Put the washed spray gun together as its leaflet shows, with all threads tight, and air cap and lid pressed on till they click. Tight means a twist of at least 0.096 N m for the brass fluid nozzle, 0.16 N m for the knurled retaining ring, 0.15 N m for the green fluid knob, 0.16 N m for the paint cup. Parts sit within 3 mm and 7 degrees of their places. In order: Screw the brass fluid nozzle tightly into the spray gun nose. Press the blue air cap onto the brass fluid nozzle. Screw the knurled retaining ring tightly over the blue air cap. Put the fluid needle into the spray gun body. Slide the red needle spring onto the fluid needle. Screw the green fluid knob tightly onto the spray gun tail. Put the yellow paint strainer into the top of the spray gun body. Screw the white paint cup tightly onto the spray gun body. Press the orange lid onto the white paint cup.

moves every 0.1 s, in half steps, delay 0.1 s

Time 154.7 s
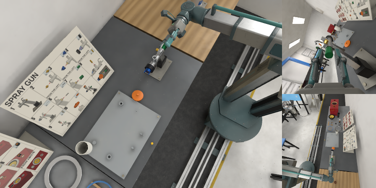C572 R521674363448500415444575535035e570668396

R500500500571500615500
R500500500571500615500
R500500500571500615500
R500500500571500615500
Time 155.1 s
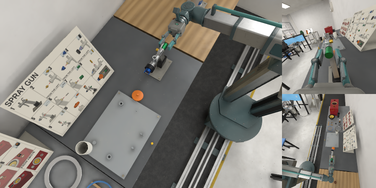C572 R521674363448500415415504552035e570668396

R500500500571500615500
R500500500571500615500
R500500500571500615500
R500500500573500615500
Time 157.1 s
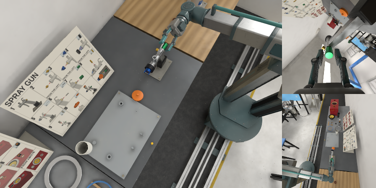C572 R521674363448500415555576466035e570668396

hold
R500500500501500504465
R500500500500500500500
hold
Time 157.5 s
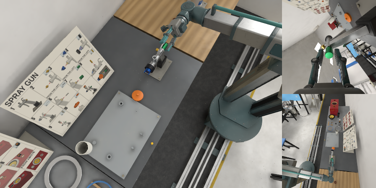C572 R521674363448500415552579468028e570668396

hold
hold
hold
R500500500498500498500
R500500500480500469500
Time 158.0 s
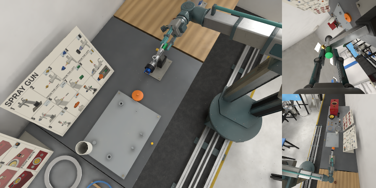C572 R521674363448500415552579468023e570668396

R500500500457500431500
R500500500439500403500
R500500500431500389500
R500500500429500387500
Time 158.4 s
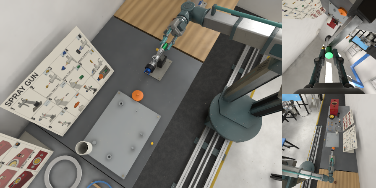C572 R521674363448500415577542453023e570668396

R500500500429500385500
R500500500429500385500
R498500500429500385500
R498500500429500385500
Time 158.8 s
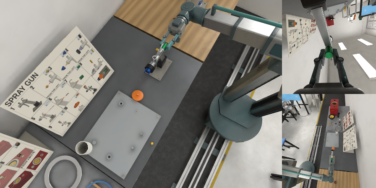C572 R521674363448500415579464451023e570668396

R498500500429500385500
R498500500427500385500
R498500500427500385500
R498500500429500385500
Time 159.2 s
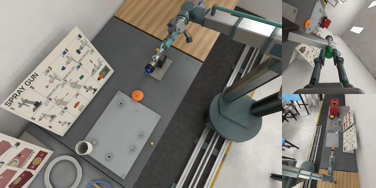C572 R521674363448500415532407480023e570668396

R498500500429500385500
R498500500429500385500
R498500500429500385500
R498500500429500385500
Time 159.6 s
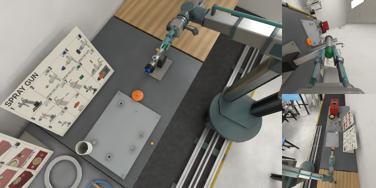C572 R521674363448500415457413526023e570668396

R498500500429500385500
R498500500429500385500
R500500500429500385500
R500500500427500385500
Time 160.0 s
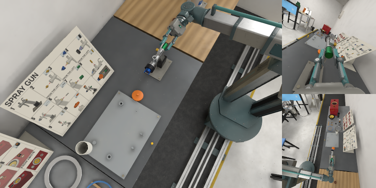C572 R521674363448500415420467549023e570668396

R500500500427500385500
R498500500429500385500
R498500500429500385500
R500500500429500385500
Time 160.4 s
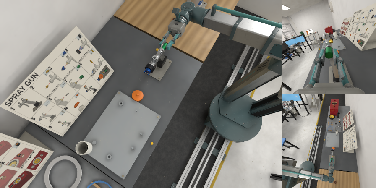C572 R521674363448500415424545547023e570668396

R500500500427500385500
R500500500427500385500
R500500500431500387500
R500500500447500416500
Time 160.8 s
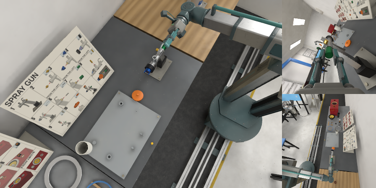C572 R521674363447500415476596515023e570668396

R500500500470500453500
hold
hold
hold
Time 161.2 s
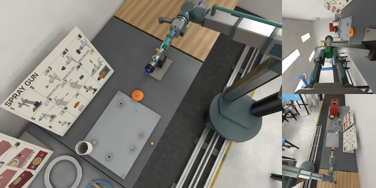C572 R521674363447500415505600497023e570668396

R500500500500500500514
R500500500500500500512
hold
hold
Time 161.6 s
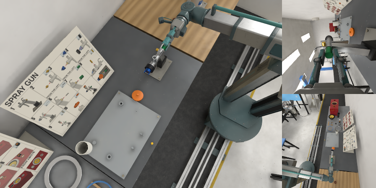C572 R521674363448500415505600497035e570668396

R500500500502500502500
R500500500520500531500
R500500500543500569500
R500500500561500597500
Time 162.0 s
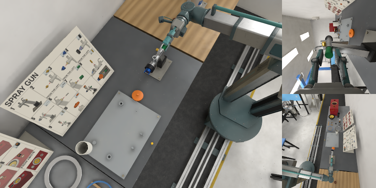C572 R521674363448500415489599507035e570668396

R500500500567500610500
R500500500571500613500
R500500500571500615500
R500500500571500615500
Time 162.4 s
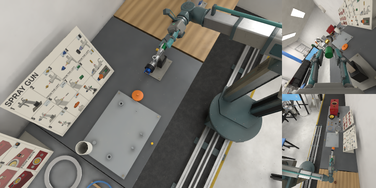C572 R521674363447500415427552545035e570668396

R500500500571500615500
R500500500571500615500
R500500500573500615500
R500500500573500615500
